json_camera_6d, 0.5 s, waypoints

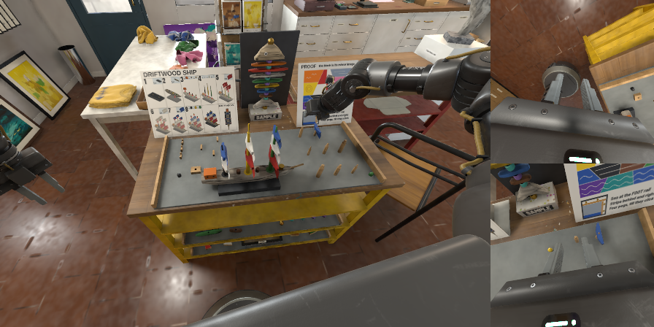R 271 -205 794, -7 1 100, 99 -10 7, 35. L -530 83 524, 11 70 70, 55 -64 54, 35. Base. Camera 1455, 0 -64 -76
{"right": {"position": [0.271, -0.205, 0.794], "rotation": [-0.104, -0.995, 0.001, 0.992, -0.103, 0.073], "gripper": 0.035}, "left": {"position": [-0.530, 0.083, 0.524], "rotation": [-0.828, -0.325, 0.458, 0.549, -0.636, 0.542], "gripper": 0.035}, "base": [0.000, 0.000, 0.000]}

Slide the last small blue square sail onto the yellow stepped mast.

{"right": {"position": [0.343, -0.195, 0.895], "rotation": [-0.098, -0.995, 0.000, 0.992, -0.098, 0.080], "gripper": 0.035}, "left": {"position": [-0.530, 0.083, 0.524], "rotation": [-0.828, -0.325, 0.457, 0.549, -0.636, 0.542], "gripper": 0.035}, "base": [0.000, 0.000, 0.000]}
